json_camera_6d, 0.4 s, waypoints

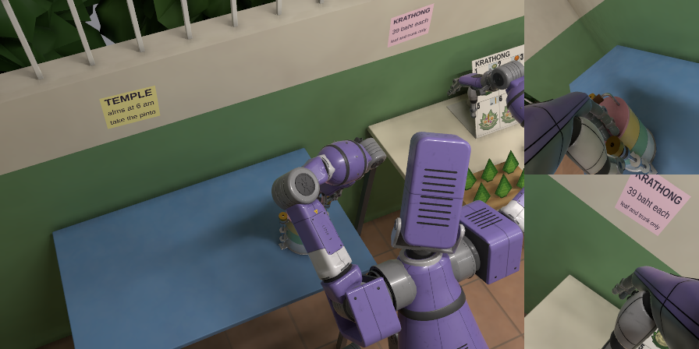R 651 -233 1702, 2 62 79, -40 -71 57, 96, tips 15 -12 123, 21 106 124, 4 106 125, -13 107 122. L 202 74 1612, 2 62 79, 97 -22 14, 32, tips 14 -23 124, 24 -70 125, 6 -70 125, -10 -40 66. Base. Camera 1502, -2 -62 -79
{"right": {"position": [0.651, -0.233, 1.702], "rotation": [-0.916, 0.329, -0.232, -0.402, -0.714, 0.573], "gripper": 0.096, "thumb": [0.015, -0.012, 0.123], "index": [0.021, 0.106, 0.124], "middle": [0.004, 0.106, 0.125], "ring": [-0.013, 0.107, 0.122]}, "left": {"position": [0.202, 0.074, 1.612], "rotation": [-0.257, -0.755, 0.602, 0.966, -0.217, 0.141], "gripper": 0.032, "thumb": [0.014, -0.023, 0.124], "index": [0.024, -0.070, 0.125], "middle": [0.006, -0.070, 0.125], "ring": [-0.010, -0.040, 0.066]}, "base": [0.000, 0.000, 0.000]}

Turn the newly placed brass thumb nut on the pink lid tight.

{"right": {"position": [0.651, -0.233, 1.702], "rotation": [-0.915, 0.329, -0.232, -0.402, -0.714, 0.574], "gripper": 0.096, "thumb": [0.015, -0.012, 0.123], "index": [0.021, 0.106, 0.124], "middle": [0.004, 0.106, 0.125], "ring": [-0.013, 0.107, 0.122]}, "left": {"position": [0.202, 0.074, 1.612], "rotation": [-0.250, -0.758, 0.603, 0.968, -0.212, 0.135], "gripper": 0.026, "thumb": [0.015, -0.027, 0.124], "index": [0.024, -0.065, 0.125], "middle": [0.006, -0.065, 0.125], "ring": [-0.010, -0.040, 0.066]}, "base": [0.000, 0.000, 0.000]}
